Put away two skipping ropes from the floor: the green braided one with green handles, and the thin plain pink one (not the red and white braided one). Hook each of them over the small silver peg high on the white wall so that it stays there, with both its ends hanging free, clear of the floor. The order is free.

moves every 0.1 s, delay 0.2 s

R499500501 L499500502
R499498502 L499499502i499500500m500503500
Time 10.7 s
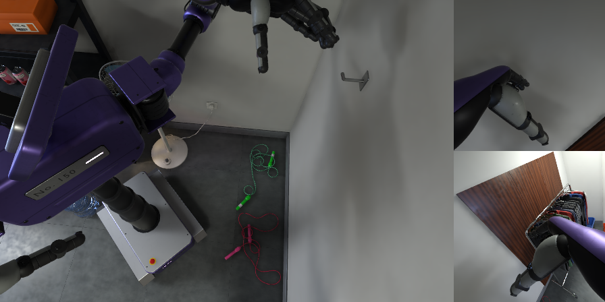C565 R433657251584546530532503405168t526481716i537682718m507683719r478684713l451681680e294677182 L551646397539543419408513463168t526518716i537318718m507317719r478316713l451319680e477710529

Li496500500m500534497r500518502l500504502
Li493500499m501577474r501572489l503539511
Li492500499m503595433r503603448l510593492
Li494499499m503568425r504588407l513606444
Lm503529446r503540419l509568421
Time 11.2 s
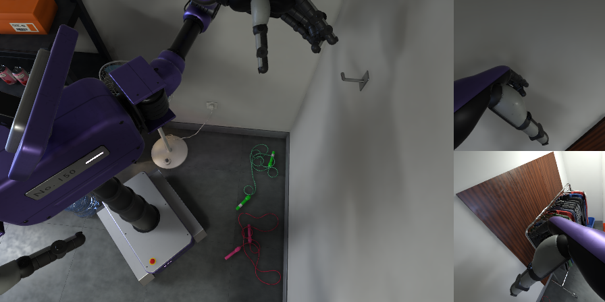C565 R433656251584546530532503405168t526481716i537682718m507683719r478684713l451681680e294677182 L551646397539543419408512463135t526519716i530318718m508396691r478390699l454365691e477710529

Lr502507457l503519437
Lm501502489l500500476
Lm500500492r501500496l500497492
Ll501498495
R498500502 L498500502l501499495
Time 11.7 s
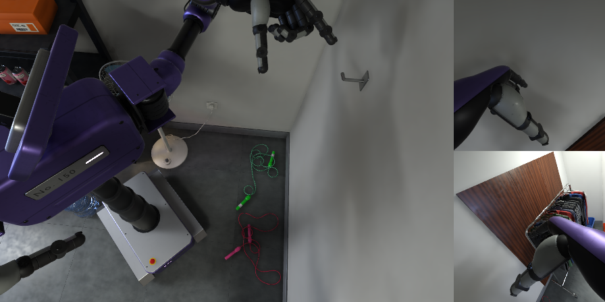C565 R433656251584546530532503405168t526481716i537682718m507683719r478684713l451681680e294677182 L551646397539543419408512463122t526519716i527317717m511425632r483430617l462433609e477710529

R498503502e504517496 L498503502e509493495
R499508502e506523495 L499508502e507496496
R500513502e507529495 L499513502e507501496
R500517502e506533495 L500517501e507506496
R500523501e505537495 L500522501e506510496
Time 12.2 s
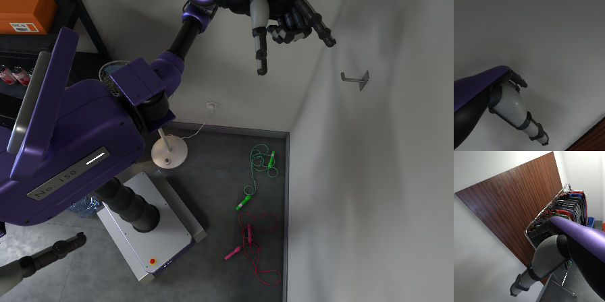C565 R433660251584546530532503405168t526481716i537682718m507683719r478684713l451681680e296682182 L551650397539543419408513463122t526519716i527317717m511424630r483430615l463432604e475713529

R499525501e504539494 L499525502e505513497
R498524501e503537494 L498524503e506513497
R498519502e503532495 L499519503e508508496
R499515502e503529496 L499516502e509503495
R499517502e504530496 L499518502e510504494
